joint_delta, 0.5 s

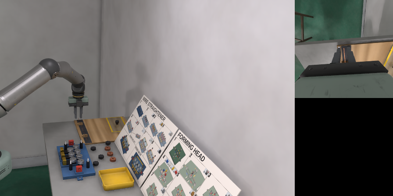R joints 32 56 36 73 -34 61 -29, 663 -135 28, 0 0 -100, 60 -80 0, 19. Torso joints 521. Base. Camera -945 -992 807, 91 25 -33, 29 -96 7

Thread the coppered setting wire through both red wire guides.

R497507495498499493505495 B500500500
